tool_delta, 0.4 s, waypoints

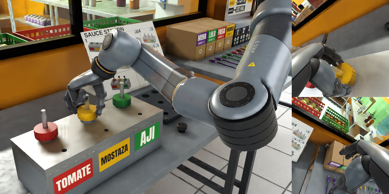R 348 77 1352, 0 100 -1, -49 1 87, 96, tips 17 -13 122, 29 106 123, 6 107 125, -18 107 121. L -153 386 727, 0 100 1, 96 0 -28, 48, tips 18 -15 124, 27 -80 124, 6 -79 124, -14 -42 56. Base. Camera 543, 1 43 90, 100 -3 0

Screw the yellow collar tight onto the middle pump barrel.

R500500500r500500500 L501501501499501592485t500485498i499509499m500509498r500500500 B500500500
